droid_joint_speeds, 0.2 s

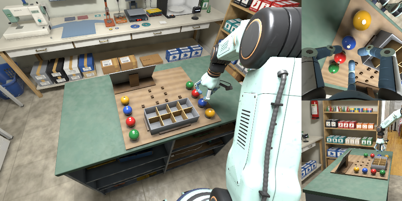R joints 28 30 95 4 50 -122, 452 -249 965, -1 0 -100, -1 100 0, 39, tips 0 -35 137, 21 12 133, -20 12 133. Torso joints 289. Base. Camera 45 187 1536, 62 -19 -76, -30 -95 0

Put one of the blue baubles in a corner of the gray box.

[0.03, 0.09, -0.05, 0.01, -0.03, -0.04, 0.81, 0.000, 0.029, -0.001, -0.001, 0.000, 0.002, -0.002, 0.004, -0.001, 0.000, 0.000, 0.000, 0.00]
